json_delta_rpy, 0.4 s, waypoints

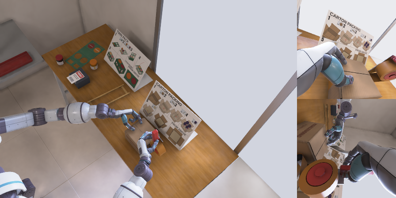R 899 -349 251, 93 10 -36, -1 97 23, 16, tips 18 38 153, 31 73 154, 5 78 155. L 914 -158 125, 13 -86 -49, -99 -13 -4, 30, tips 24 -23 153, 22 -93 155, 8 -54 91. Base. Camera 369 -836 1828, 37 39 -84, 78 -63 5

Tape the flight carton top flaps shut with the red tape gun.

{"right": {"position": {"x": -2.0, "y": 2.8, "z": -0.1}, "rotation": {"roll": 8.9, "pitch": 0.3, "yaw": 0.5}, "grip": 0.01, "thumb": {"thumb_x": 17.6, "thumb_y": 34.6, "thumb_z": -13.5}, "index": {"index_x": -2.0, "index_y": -15.3, "index_z": -6.1}, "middle": {"middle_x": 1.0, "middle_y": -15.7, "middle_z": -7.9}}, "left": {"position": {"x": -0.6, "y": -0.1, "z": -4.1}, "rotation": {"roll": 0.4, "pitch": 0.2, "yaw": 0.0}, "grip": 0.27, "thumb": {"thumb_x": -2.7, "thumb_y": 1.1, "thumb_z": 0.1}, "index": {"index_x": -0.7, "index_y": -1.0, "index_z": -0.8}, "middle": {"middle_x": 0.0, "middle_y": -0.1, "middle_z": -0.3}}}
